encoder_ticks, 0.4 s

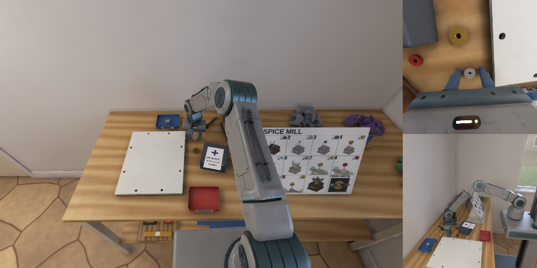R joints -3 66 18 74 -24 44 36, 666 147 15, 0 0 -100, 13 99 0, 44. Torso joints 591. Base. Head -3 49. Camera 2 146 800, 66 -3 -75, -5 -100 0
2013,2796,2256,2884,1773,2551,2459,44,591,0,0,2048,2015,2602

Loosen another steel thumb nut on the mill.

1992,2708,2199,2908,1875,2594,2694,44,591,0,0,2048,2015,2601
